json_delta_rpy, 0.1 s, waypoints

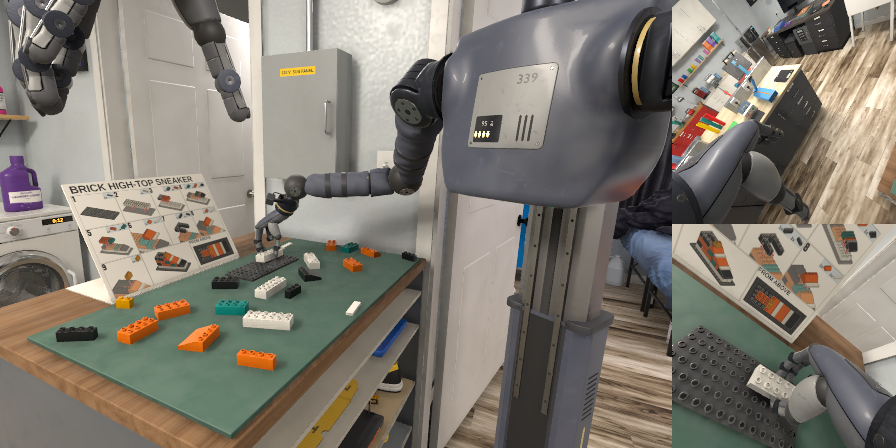R 205 -699 42, -1 8 -100, 48 -88 -8, 27, tips 15 25 124, 24 67 125, 7 67 125, -10 43 56, -22 42 51. L 607 53 398, 0 0 -100, -100 0 0, 96, tips 15 12 123, 21 -106 124, 4 -106 125, -13 -107 122, -28 -104 102. Base. Camera 651 352 371, -54 -82 -21, -84 54 2

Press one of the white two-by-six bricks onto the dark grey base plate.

{"right": {"position": {"x": 0.1, "y": 4.5, "z": -1.5}, "rotation": {"roll": -2.0, "pitch": 0.2, "yaw": 0.0}, "grip": 0.13, "thumb": {"thumb_x": 0.5, "thumb_y": 7.3, "thumb_z": -2.0}, "index": {"index_x": -0.9, "index_y": -3.5, "index_z": -1.0}, "middle": {"middle_x": -0.9, "middle_y": -3.5, "middle_z": -1.1}, "ring": {"ring_x": -0.1, "ring_y": 0.2, "ring_z": -0.2}, "little": {"little_x": 1.4, "little_y": -1.3, "little_z": 1.1}}, "left": {"position": {"x": 0.0, "y": 0.2, "z": 0.0}}, "base": {"forward": -0.2, "left": 0.0, "turn_left": 0.0}}
